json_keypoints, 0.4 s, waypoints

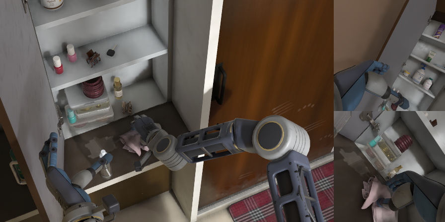R 862 59 30, 36 9 -93, 90 22 38, 39, tips 12 14 104, 17 64 106, 3 67 106, -12 66 103. L 511 232 583, 84 -52 -13, -54 -83 -14, 81, tips 13 10 103, 18 -89 104, 3 -89 105, -11 -90 102. Camera -8 227 1404, 55 -16 -82, -27 -96 1
{"right": {"points": [818.4, 48.9, 140.9, 835.4, 53.0, 18.5, 889.0, 66.0, 40.8], "thumb": [12.4, 13.7, 104.5], "index": [17.3, 64.3, 105.8], "middle": [2.7, 67.2, 105.7], "ring": [-11.5, 66.1, 103.3]}, "left": {"points": [409.6, 294.6, 598.9, 483.5, 189.9, 576.3, 537.7, 273.6, 590.2], "thumb": [12.6, 10.3, 103.3], "index": [17.8, -89.0, 104.3], "middle": [3.4, -89.5, 105.3], "ring": [-10.6, -90.1, 102.1]}}

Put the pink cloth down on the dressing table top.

{"right": {"points": [807.3, 46.8, 184.8, 819.9, 49.9, 60.6, 882.2, 65.1, 86.6], "thumb": [12.4, 8.0, 104.5], "index": [17.6, 69.6, 105.0], "middle": [3.1, 70.2, 105.5], "ring": [-10.7, 69.9, 101.9]}, "left": {"points": [409.6, 294.7, 598.8, 483.6, 190.0, 576.3, 537.7, 273.6, 590.2]}}
